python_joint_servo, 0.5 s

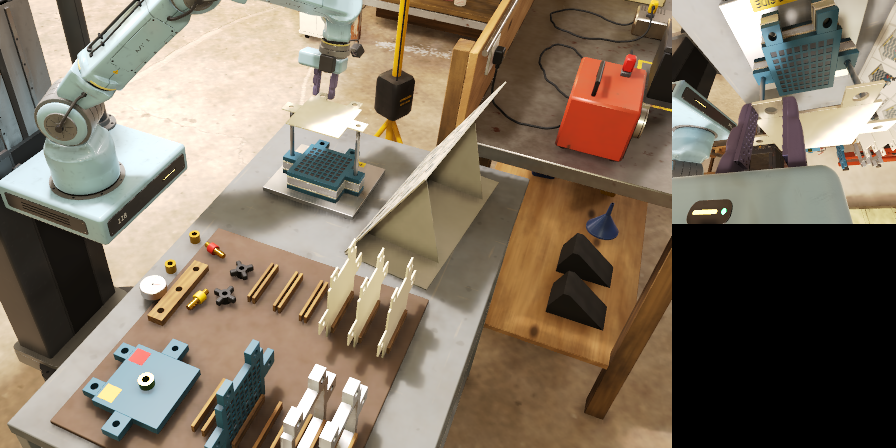R joints -22 40 29 79 -54 91 119, 516 324 205, 0 -21 -98, 100 -1 0, 27. Torso joints 541. Base. Camera 1027 -869 962, -28 69 -66, 91 40 4
arm.servo_j([-0.383, 0.700, 0.501, 1.374, -0.943, 1.585, 2.082])
arm.gripper.move(0.027)
torso.move(0.541)
base.move(0.000, 0.000, 0.000)

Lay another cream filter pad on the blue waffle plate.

arm.servo_j([-0.386, 0.712, 0.499, 1.386, -0.938, 1.555, 2.104])
arm.gripper.move(0.000)
